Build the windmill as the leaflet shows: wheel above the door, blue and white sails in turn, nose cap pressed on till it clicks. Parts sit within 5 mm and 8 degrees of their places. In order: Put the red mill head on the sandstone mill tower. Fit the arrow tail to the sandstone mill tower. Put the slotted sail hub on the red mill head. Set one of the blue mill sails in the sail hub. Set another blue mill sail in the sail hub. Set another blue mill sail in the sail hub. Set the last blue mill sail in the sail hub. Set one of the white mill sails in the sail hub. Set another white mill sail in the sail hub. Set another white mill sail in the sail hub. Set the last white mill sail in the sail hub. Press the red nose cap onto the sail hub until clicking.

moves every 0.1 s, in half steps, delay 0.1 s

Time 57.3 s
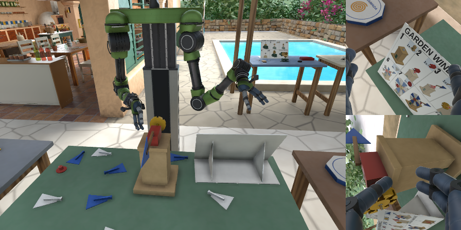C526 R455634495529552419471585544029t500477645i512524647m488524647e403630628 L604610499544568441424494436126t500575645i512426647m488426647e542635573

R389540497551498504500t500502500i500497500m500497500
R387546503551502504500t500504499i500496499m500496499
R388550508553504507500t500511496i500491497m500491497
R391554511551504510500t500501500i500499500m500499500
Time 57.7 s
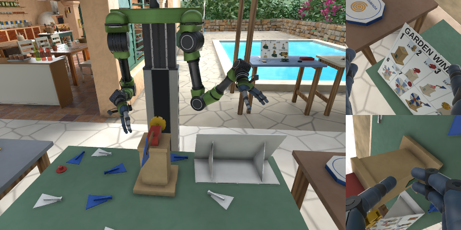C526 R437641495528572437469569565018t500483645i512518646m488518646e417631627 L604610499544568441424494436126t500575645i512426647m488426647e542635573

R396560508551500512500t500504499i500496499m500496499
R404564504549498516500t500495503i500503502m500502502
R413568497549498518500t500496502
R424572488548496520500i500502501m500502501
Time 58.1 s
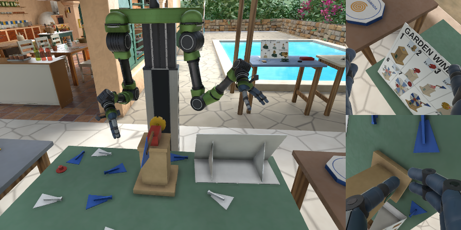C526 R421651496523588459465546581013t500485645i512516646m488515646e422635615 L604610499544568441424494436126t500575645i512426647m488426647e542635573

R444578473548496520500
R462584460548494522500
R485592444544494525500
R502594437539492528500
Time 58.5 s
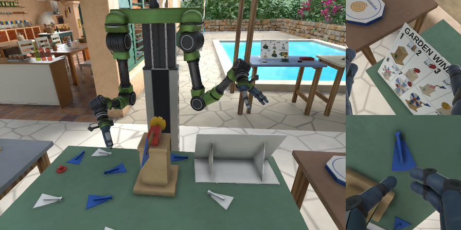C526 R412665492513598485459519589017t500482646i512517647m488517646e418637599 L604610498544568441424494436126t500575645i512426647m488426647e542635573

R509592446532494525500
R511582461521494519500
R507558479
R504530493504498506500
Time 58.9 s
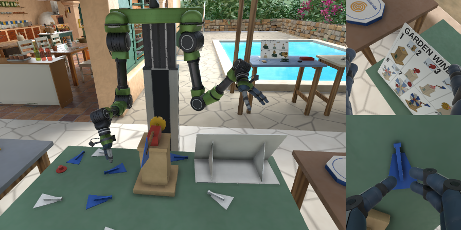C526 R413680483500600503454497589017t500482646i512517647m488517646e416636583 L604610498544568441424494436126t500575645i512426647m488426647e542635573

hold
hold
hold
hold
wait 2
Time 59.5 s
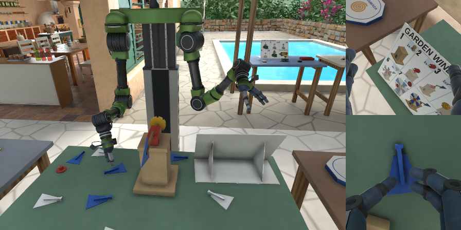C526 R413682483498600504454496589017t500482646i512517647m488517646e416636582 L604610498544568441424494436126t500575645i512426647m488426647e542635573

R500500500
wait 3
R499524502
R498548499
R499562502
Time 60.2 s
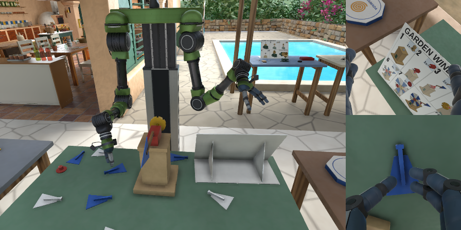C526 R413684482498600504454496589017t500482646i512517647m488517646e416636581 L604610498544568441424494436126t500575645i512426647m488426647e542635573

R497560501
R499546502
R499532502
R499518502
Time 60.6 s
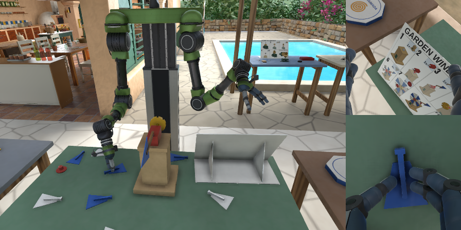C526 R413693482498600504454495589017t500482646i512517647m488517646e416636582 L604610498544568441424494436126t500575645i512426647m488426647e542635573

hold
hold
Rt500499500
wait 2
Rt500504500i500495500m500495500
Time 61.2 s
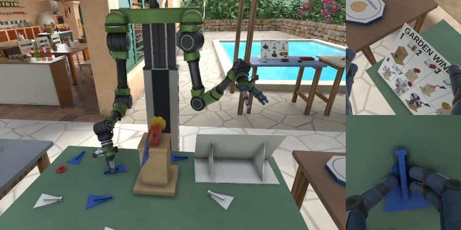C526 R413695482498600503454496589016t500483645i512517647m488517646e416636582 L604610499544568441424494436126t500575645i512426647m488426647e542635573

hold
Ri500495500
Rt500504501i500495500m500495500
Ri500499500m500499500
Rt500504501
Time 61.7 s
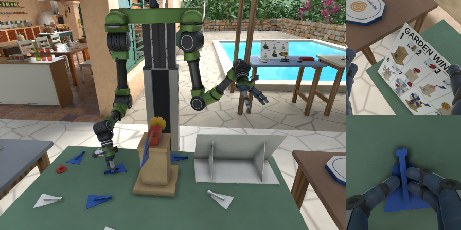C526 R413695482498600503454496589008t500487645i512512647m488512647e416636582 L604610499544568441424494436126t500575645i512426647m488426647e542635573

Rt500505500m500501500
Rt500506500
Rt500504498i500495498m500495498
Rt500510494i500488495m500488495
Rt500517490i500482492m500482492
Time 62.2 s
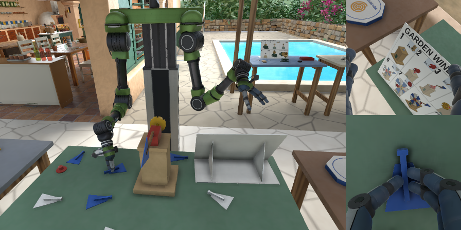C526 R413695482498600503454496589004t500491646i512513647m488513647e416636582 L604610498544568441424494436126t500575645i512426647m488426647e542635573

Rt500519489i500482492m500482492
Rt500518490
hold
R499492504
R499478504
R497450510498498499500
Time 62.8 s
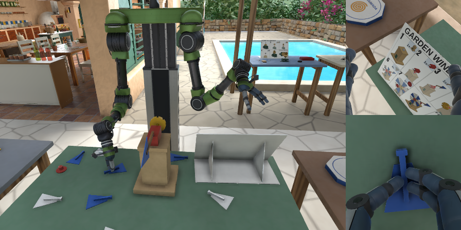C526 R413695482498600504454496589002t500492644i512511646m488511646e416636582 L604610498544568441424494436126t500575645i512426647m488426647e542635573

R491416520497496497500
R487400546495490496500
R480402575489484494500
R484420600485476493500
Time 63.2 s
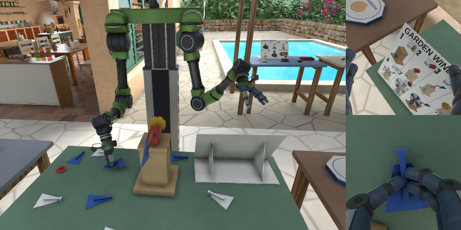C526 R412684485499600502452498588002t500492644i512511646m488511646e416637585 L604610498544568441424494436126t500575645i512426647m488426647e542635573

R494438608477470493500
R515456595473468493500
R540470570468468496500
R564484542463470496500
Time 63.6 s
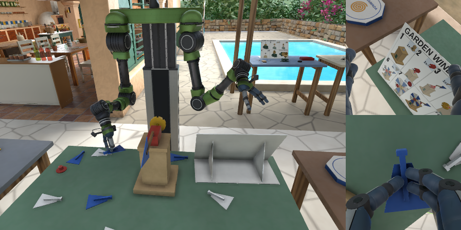C526 R411673500503600491440509580002t500492644i512511646m488511646e419637601 L604610499544568441424494436126t500575645i512426647m488426647e542635573

R582494520461474496500
R597504506459476495500
R608514499457478496500
R611512496455480496500
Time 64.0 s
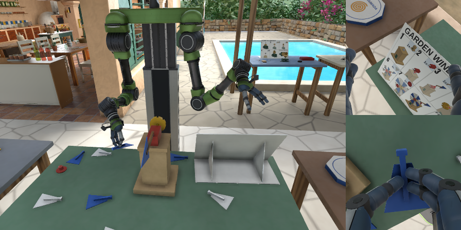C526 R423671505508596472429525566002t500492644i512511646m488511646e421634616 L604610498544568441424494436126t500575645i512426647m488426647e542635573

R606504499453482495500
R596490502453484495500
R585476505451488495500
R573460507451490495500
